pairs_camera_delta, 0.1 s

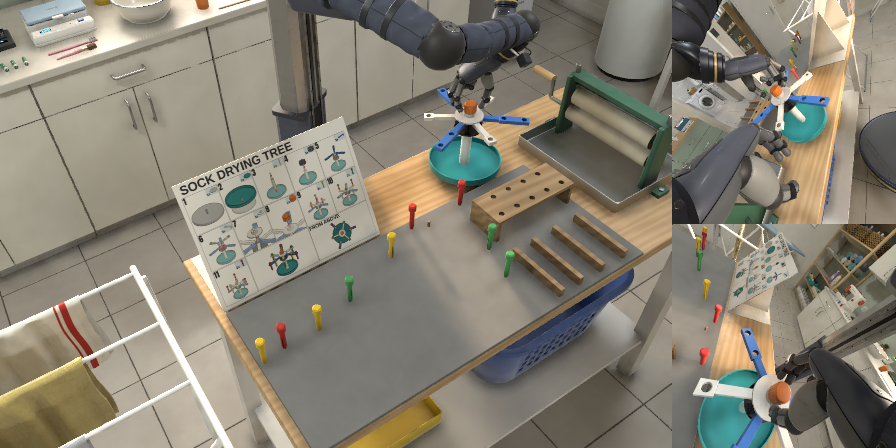R 334 -296 1576, 5 71 71, -100 6 2, 37, tips 15 21 124, 24 73 125, 6 73 125, -10 40 66, -21 39 60. L 422 -441 1715, 5 71 71, 22 -70 68, 35, tips 15 -22 124, 23 -72 125, 6 -72 125, -10 -40 66, -21 -39 60. Base. Camera 1984, -5 -71 -71

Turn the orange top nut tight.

R: position x=+0 y=+0 z=+0 rotation rx=-0.1 ry=+0.1 rz=+0.1 grip=-16 thumb thumb_x=+0 thumb_y=+9 thumb_z=+0 index index_x=+0 index_y=-11 index_z=+0 middle middle_x=+0 middle_y=-10 middle_z=+0 ring ring_x=+0 ring_y=+0 ring_z=+0 little little_x=+0 little_y=+0 little_z=+0 | L: position x=+0 y=+0 z=+0 thumb thumb_x=+0 thumb_y=+0 thumb_z=+0 index index_x=+0 index_y=+0 index_z=+0 middle middle_x=+0 middle_y=+0 middle_z=+0 ring ring_x=+0 ring_y=+0 ring_z=+0 little little_x=+0 little_y=+0 little_z=+0 | base forward=+0 left=+0 turn_left=+0.0
